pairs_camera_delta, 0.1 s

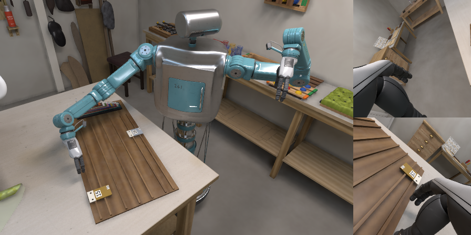R -454 221 1148, -5 80 59, 48 54 -69, 69, tips 15 4 124, 21 89 125, 3 88 125. L 419 -111 1015, -6 80 59, 23 -57 79, 96, tips 15 12 123, 21 -106 124, 4 -106 125. Base. Camera 937, 5 -81 -59

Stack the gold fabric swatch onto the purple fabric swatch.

R: position x=+0 y=+0 z=+0 rotation rx=+0.0 ry=+0.1 rz=-0.1 thumb thumb_x=+0 thumb_y=-1 thumb_z=+0 index index_x=+0 index_y=+0 index_z=+0 middle middle_x=+0 middle_y=+1 middle_z=+0 | L: position x=+0 y=+0 z=+0 | base forward=+3 left=+3 turn_left=+0.0
